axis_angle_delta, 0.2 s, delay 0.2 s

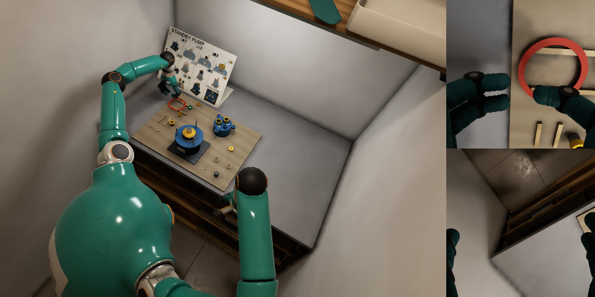R 325 -180 358, 0 0 -100, 0 100 0, 126, tips 0 -75 146, 12 74 147, -12 74 147. L 456 649 65, 1 0 -100, 50 -86 1, 21, tips 0 20 129, 12 -18 130, -12 -18 130. Base. Camera 72 -377 1145, 36 45 -82, 87 -49 11

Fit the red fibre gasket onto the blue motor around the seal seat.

left position: 0.0 0.0 -3.3; rotation: -0.02 0.04 -1.00 0.1; gripper: 2.0; thumb: 0.0 -0.1 0.0; index: 0.0 -0.1 0.0; middle: 0.0 0.0 0.1
base: 0.0 0.0 0.0
